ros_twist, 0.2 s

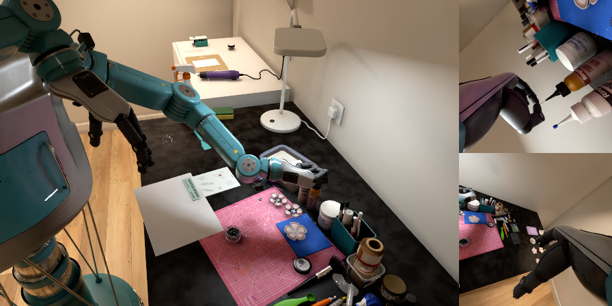R 404 71 443, 0 0 -100, 100 0 0, 96, tips 15 -12 123, 21 106 124, 4 106 125. L 654 542 171, 40 91 -8, -92 39 -8, 0, tips 18 -37 106, 19 -52 109, 7 -44 69. Camera 771 -201 754, -40 69 -60, 87 50 0

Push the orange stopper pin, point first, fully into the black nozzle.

right_twist: {linear: {x: 0.000, y: 0.000, z: 0.000}, angular: {x: 0.00, y: 0.00, z: 0.00}}
right_gripper: {position: 0.096}
right_thumb: {thumb_x: 0.000, thumb_y: 0.000, thumb_z: 0.000}
right_index: {index_x: 0.000, index_y: 0.000, index_z: 0.000}
right_middle: {middle_x: 0.000, middle_y: 0.000, middle_z: 0.000}
left_twist: {linear: {x: 0.000, y: 0.000, z: -0.006}, angular: {x: 0.00, y: 0.00, z: 0.00}}
left_gripper: {position: 0.000}
left_thumb: {thumb_x: 0.000, thumb_y: 0.000, thumb_z: 0.000}
left_index: {index_x: 0.000, index_y: 0.000, index_z: 0.000}
left_middle: {middle_x: 0.000, middle_y: 0.000, middle_z: 0.000}
